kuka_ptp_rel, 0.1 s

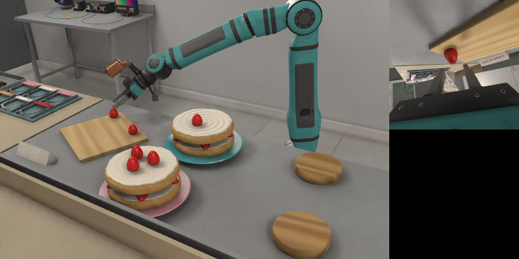R joints 77 -1 115 42 17 -49, 269 -701 75, 37 -72 -58, 89 45 0, 44. Camera 1494 57 699, -83 -30 -48, -31 95 -5

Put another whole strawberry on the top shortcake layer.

PTP_REL {A1 -0.09, A2 0.58, A3 0.32, A4 2.25, A5 -0.68, A6 -2.29}
